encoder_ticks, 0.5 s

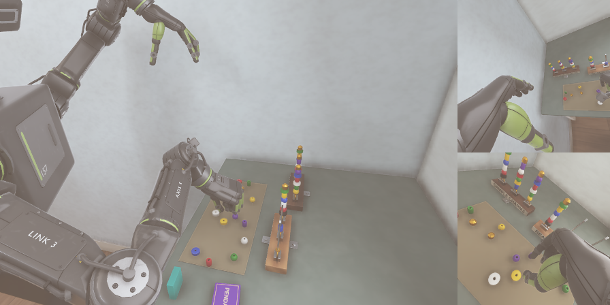R joints 62 30 -71 109 33 -88 85, 514 -67 63, 3 17 -98, 98 -21 0, 14, tips 15 27 124, 15 67 126, 6 43 74, -10 40 66, -22 39 60. L joints 137 39 -89 101 -81 96 -118, 425 142 438, 0 0 -100, -100 0 0, 96, tips 15 12 123, 21 -106 124, 4 -106 125, -13 -107 122, -28 -104 102. Torso joints 373. Base. Camera 393 -632 544, 19 86 -47, 97 -24 -4
2758,2392,1244,3285,2422,1050,3011,14,15,27,124,15,67,126,6,43,74,-10,40,66,-22,39,60,3607,2496,1034,3200,1127,3136,711,96,15,12,123,21,-106,124,4,-106,125,-13,-107,122,-28,-104,102,373,0,0,2048

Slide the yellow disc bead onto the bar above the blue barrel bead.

2733,2367,1224,3297,2379,1023,3061,14,15,26,124,15,67,126,6,43,74,-10,40,66,-22,39,60,3607,2496,1034,3200,1127,3136,711,96,15,12,123,21,-106,124,4,-106,125,-13,-107,122,-28,-104,102,373,0,0,2048
